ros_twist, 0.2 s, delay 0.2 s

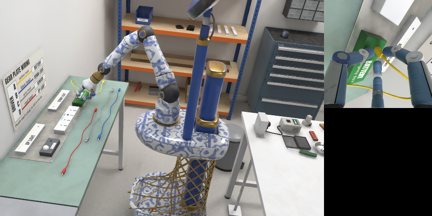R 606 -124 911, 60 9 -80, 80 -3 60, 21, tips 0 -16 145, 17 9 145, -18 9 145. Base. Camera 44 1389 1895, 3 -84 -55, -99 -9 9

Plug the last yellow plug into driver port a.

twist: {linear: {x: -0.078, y: -0.031, z: 0.105}, angular: {x: -0.18, y: -0.01, z: 0.07}}
gripper: {position: 0.024}
thumb: {thumb_x: 0.000, thumb_y: 0.000, thumb_z: 0.000}
index: {index_x: 0.000, index_y: 0.000, index_z: 0.000}
middle: {middle_x: 0.000, middle_y: 0.000, middle_z: 0.000}
cmd_vel: {linear: {x: 0.000, y: 0.000}, angular: {z: 0.00}}
